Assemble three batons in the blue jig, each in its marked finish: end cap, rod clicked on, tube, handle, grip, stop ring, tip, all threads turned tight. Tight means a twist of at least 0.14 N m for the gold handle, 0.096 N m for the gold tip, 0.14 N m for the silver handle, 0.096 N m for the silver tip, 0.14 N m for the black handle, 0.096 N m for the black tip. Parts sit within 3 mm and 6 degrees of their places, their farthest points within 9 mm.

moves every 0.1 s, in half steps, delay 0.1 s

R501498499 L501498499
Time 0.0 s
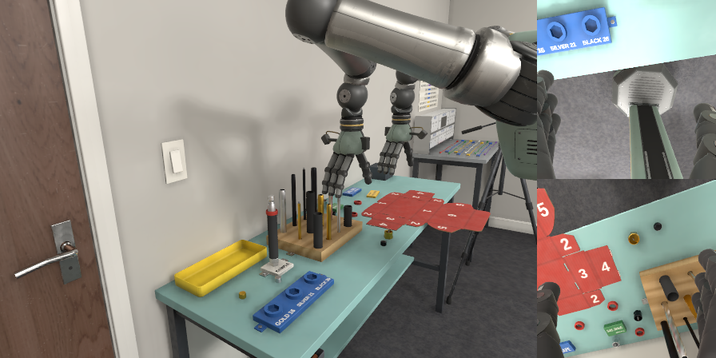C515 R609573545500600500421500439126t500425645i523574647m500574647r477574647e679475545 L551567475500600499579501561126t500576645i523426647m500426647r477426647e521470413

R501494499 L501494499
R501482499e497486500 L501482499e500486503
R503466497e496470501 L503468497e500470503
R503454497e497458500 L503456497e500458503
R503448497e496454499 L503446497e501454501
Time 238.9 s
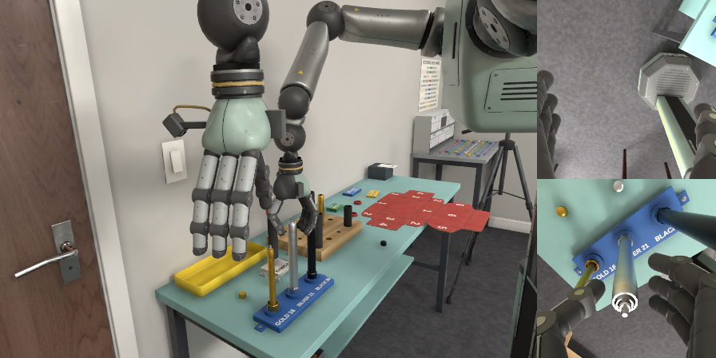C515 R510589456500600500584500554041t500470645i523529647m500529646r477529646e539459498 L490540351500600499533501595126t500576645i523426647m500426647r477426647e537456298

R503498503500388500500e499500493
R503500503499390499500e499504496
R501498501499388499500e499504496
R501498501500388500500e499506501
R503498500500400500500e499504499
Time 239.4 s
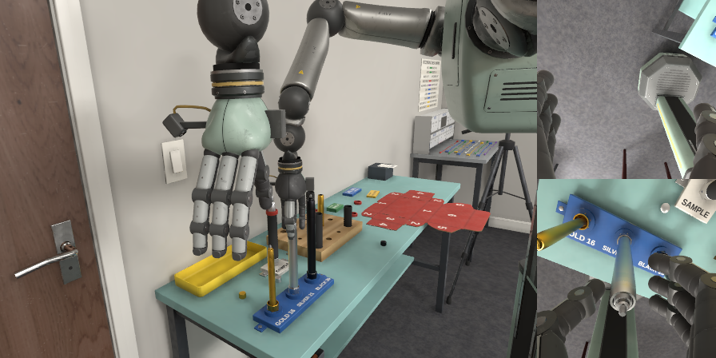C515 R510589456500600500495500600041t500470645i523529647m500529646r477529646e540459497 L490540351500600499533501595126t500576645i523426647m500426647r477426647e537456298

R504498501500424500500e499510504
R504498501500450500500e500512511
R503500503500478500500
R501498501
R503498500500500500500
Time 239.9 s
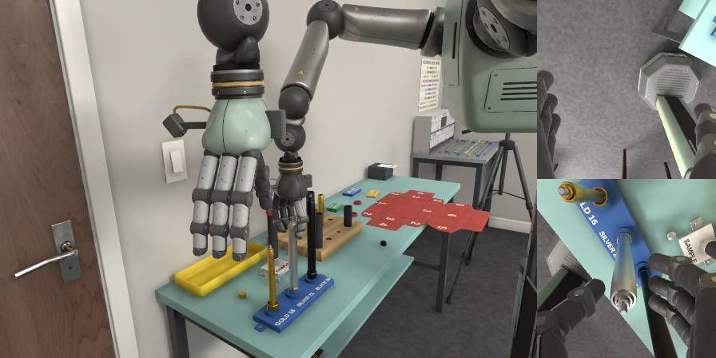C515 R510589456500600501456499590041t500470645i523529647m500529646r477529646e540460498 L490540351500600499533501595126t500576645i523426647m500426647r477426647e537456298

R503498500
R503498500t500503500i500496500m500497500r500497500
R503496497t500507500i500493500m500494500r500494500e499510501
R503496494t500510500i500490500m500490500r500491500e499516507
Rt500511500i500489500m500489500r500489500e499516507
R503500500500510500500t500505500i500494500m500490500r500490500e500520514
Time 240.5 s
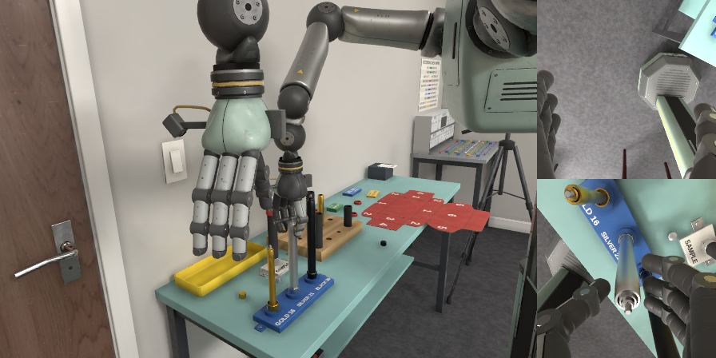C515 R510588455500600501456500590024t500478645i523520647m500520647r477521647e539462500 L490540351500600499533501595126t500576645i523426647m500426647r477426647e537456298

R503500503500530500500t500505500i500494500m500495500r500495500e502536527
R501498501500558500500t500501500i500499500m500499500r500501500
R501498501500590500500t500513495i500493497m500493497r500496498
R501500501500608503500t500526487i500487494m500485494r500488495
R503500503500616503500t500534480i500482492m500479491r500482493
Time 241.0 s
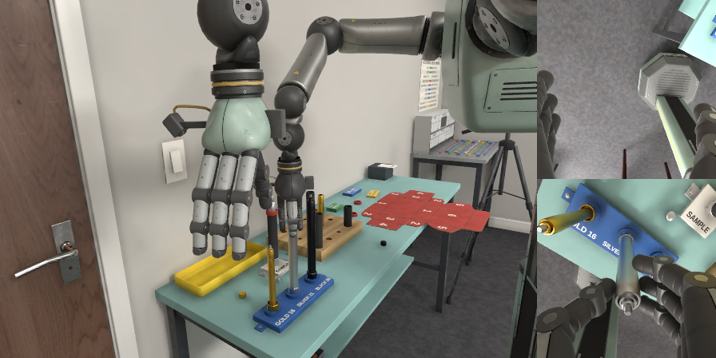C515 R510588455500600500519500598018t500484644i523510644m500520647r477512645e540471507 L490540351500600499533501595126t500576645i523426647m500426647r477426647e537456298

R501498501501616501500t500530482i500487494m500476490
R501498501500618500500t500525486i500493497m500470488
R501498501499614501500t500519490i500498501m500470490r500498500
R503500503500614503500t500514493i500502502m500473491r500502501
R503500503500618503500t500510496i500504503m500475493r500504503e501518504
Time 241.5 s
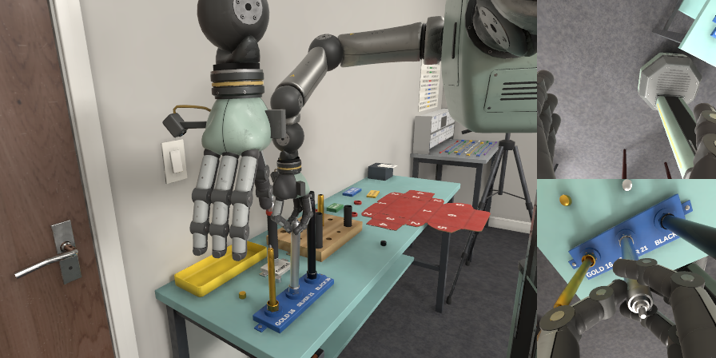C515 R510588455501600500596499528016t500493641i523498640m500526648r477500640e542481512 L490540351500600499533501595126t500576645i523426647m500426647r477426647e537456297

R503500503500618503500t500506498i500505502m500477493r500506503
R503500503501616501500t500502500i500506503m500479494r500506503
R503502503501616501500t500501500i500506502m500482495r500506502
R503502503500616503500t500499500i500506502m500484495r500506502e503522503
R506502503500616503500i500505502m500486496r500505502e500506500
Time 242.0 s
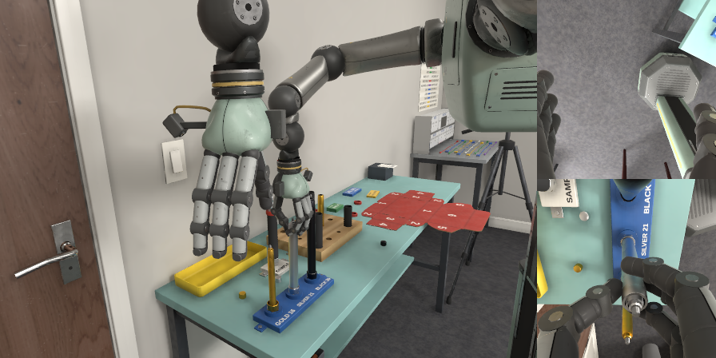C515 R510588456500600501568500427017t500487644i523506644m500522648r477507644e543487514 L490540351500600499533501595126t500576645i523426647m500426647r477426647e537456298

R506502503500614500500m500484495r500503501e501504501
R504500501500616500500t500506498i500500501m500484495r500501500e500498500
R504500501501618501500t500513495i500496498m500482493r500496498e499500496
R506500500501618501500t500515495i500495498e499502496
R506500500500618503500t500514495e500500500
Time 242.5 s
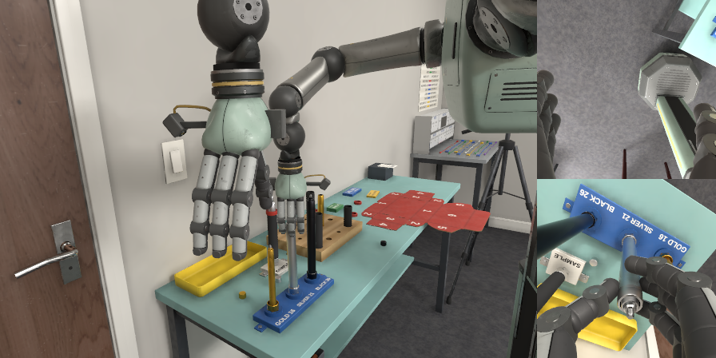C515 R510588456500600501466501406016t500486644i523506644m500520647r477508644e544487514 L490540351500600499533501595126t500576645i523426647m500426647r477426647e537456298

R504500501500616503500m500481493e500502500
R504500501501616501500t500510496i500501500m500484495r500499500e500506497
R503502500500616500500t500508497m500485495r500500501e499500496
R503502500499604501500t500506498i500503501m500486496r500501501e499496499
R503500500501580501500t500505498
